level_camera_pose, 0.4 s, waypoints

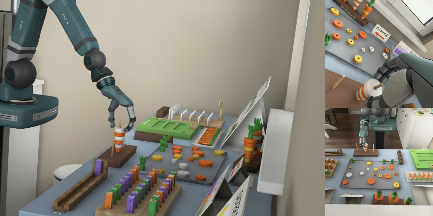R -103 402 1780, 0 100 0, 87 0 -49, 42, tips 15 18 124, 24 75 125, 6 76 125. Base. Camera 515, 2 18 98, 100 -10 0
R474600695500600500587500451042t500500500i500500500m500500500 B500500500

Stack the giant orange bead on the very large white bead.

R483590695500600500589500454055t500493500i500507500m500505500
